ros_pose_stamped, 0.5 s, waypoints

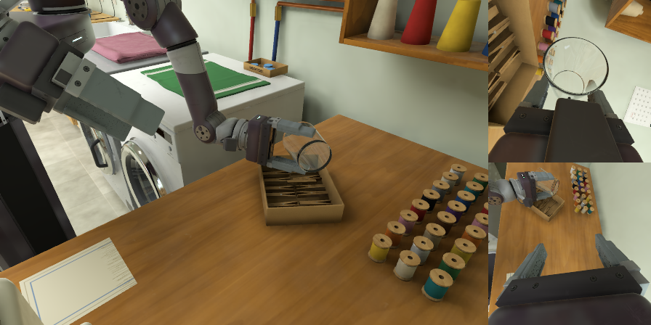R 420 -289 316, 69 27 -67, 67 -60 43, 94. L 648 -47 140, 94 -33 -5, 8 7 99, 74. Camera 578 -585 468, -9 83 -56, 100 9 -2
right_pose: {position: {x: 0.4201, y: -0.2888, z: 0.3163}, orientation: {x: 0.801, y: 0.442, z: 0.401, w: 0.050}}
right_gripper: {position: 0.0940}
left_pose: {position: {x: 0.6484, y: -0.0473, z: 0.1402}, orientation: {x: 0.572, y: 0.446, z: 0.371, w: 0.580}}
left_gripper: {position: 0.0738}

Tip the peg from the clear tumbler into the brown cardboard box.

right_pose: {position: {x: 0.4201, y: -0.2889, z: 0.3163}, orientation: {x: 0.801, y: 0.442, z: 0.402, w: 0.051}}
left_pose: {position: {x: 0.6441, y: -0.0492, z: 0.1411}, orientation: {x: 0.704, y: 0.194, z: 0.561, w: 0.389}}
left_gripper: {position: 0.0639}
